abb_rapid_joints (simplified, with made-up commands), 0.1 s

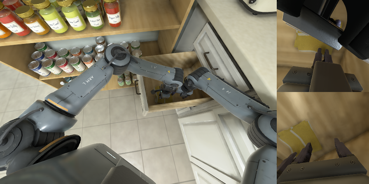R joints 95 10 -125 70 -59 17 -41, 567 -110 514, -1 0 -100, 24 -97 0, 75. L joints 86 3 -110 73 -70 3 104, 496 -3 500, -2 1 -100, -84 -55 1, 12. Torso joints 317. Base. Head 31 69. Camera 208 29 1184, 31 19 -93, 52 -85 0
T_ROB_R: MoveAbsJ [95.1,10.3,-125.5,70.2,-59.0,16.7,-41.3], v10, fine, tool0;
T_ROB_R: g_MoveTo 75.2;
T_ROB_L: MoveAbsJ [86.1,2.7,-110.3,72.5,-70.0,3.3,104.2], v10, fine, tool0;
T_ROB_L: g_MoveTo 12.0;
Set_torso [316.7];
Set_base [0.0,0.0,0.0];
Set_head [31.4,68.8];

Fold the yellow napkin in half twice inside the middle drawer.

T_ROB_L: MoveAbsJ [86.0,4.9,-109.4,70.9,-70.9,4.4,105.9], v150, fine, tool0;
T_ROB_L: g_MoveTo 50.1;
